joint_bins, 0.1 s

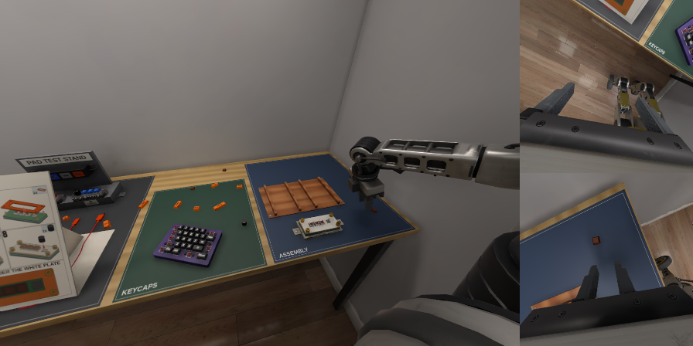R joints 80 90 -97 99 -108 86 129, 314 -553 881, -15 -29 -94, -90 44 1, 29. L joints 0 115 17 129 -60 87 -139, 297 313 1080, 0 0 -100, 0 -100 0, 110. Torso joints 411. Base. Head -29 36. Camera 117 -42 1301, 71 -39 -58, -48 -88 0

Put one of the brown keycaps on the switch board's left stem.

126 129 129 120 125 126 122 68 128 128 128 128 128 128 128 255 128 128 128 128 128 128
